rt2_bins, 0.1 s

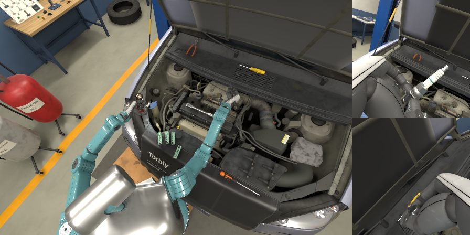R 474 -765 1142, 95 -30 -9, -30 -95 0, 0, tips 16 43 123, 17 51 124, 7 45 62. L 535 -234 1167, -20 -86 -46, -96 26 -6, 2, tips 18 -34 106, 19 -57 107, 7 -45 63. Base. Camera -35 -241 2006, 46 -13 -88, -38 -92 -7

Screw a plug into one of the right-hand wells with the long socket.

0 128 128 128 128 128 128 255 128 128 128 128 128 128 128 128 128 128 128 128 128 128 128 255 128 128 128 128 128 128 128 128 128 128 128 128
